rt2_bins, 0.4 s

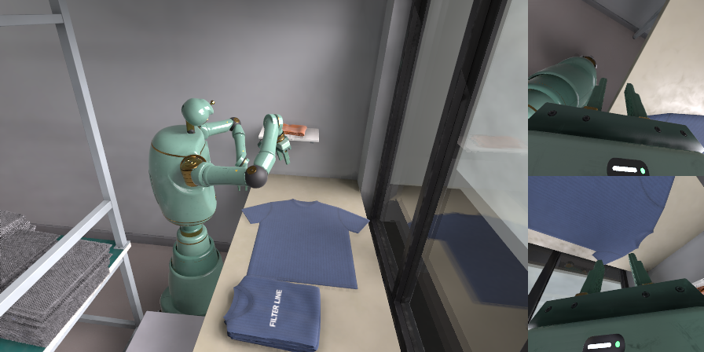R 480 -191 1242, 32 13 -94, -36 93 0, 44. L 335 207 873, 3 21 -98, 99 -13 0, 33. Base. Camera 79 -1503 1877, 20 86 -47, 98 -22 1

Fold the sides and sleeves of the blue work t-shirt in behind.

0 128 128 128 128 128 128 153 128 128 128 128 128 128 179 104 138 81
